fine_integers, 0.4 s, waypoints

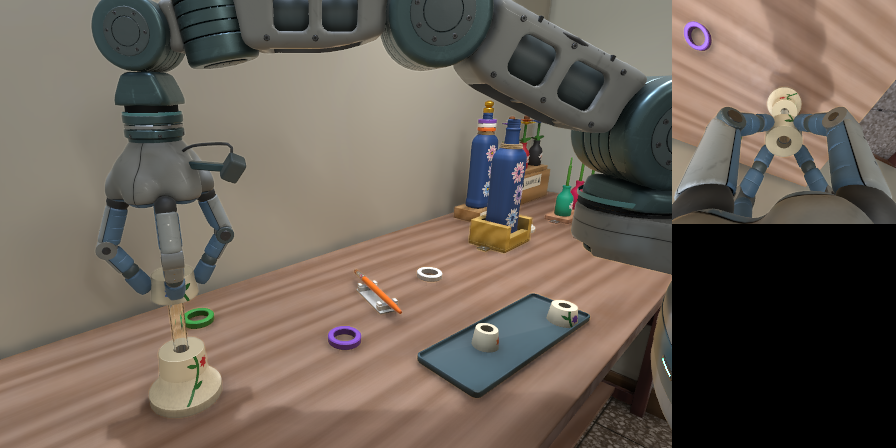R 668 249 169, 0 0 -100, 56 83 0, 43, tips 0 -30 157, 31 0 157, 0 32 157, -32 0 157. Base. Camera 260 538 379, 50 -81 -30, -85 -53 0
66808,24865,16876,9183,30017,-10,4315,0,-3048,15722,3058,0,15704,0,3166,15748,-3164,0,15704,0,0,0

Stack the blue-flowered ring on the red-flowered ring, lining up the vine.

66809,24871,11228,9174,30012,15,2820,0,-1764,15263,1273,100,14920,-100,1167,14949,-1365,100,14918,18,0,0
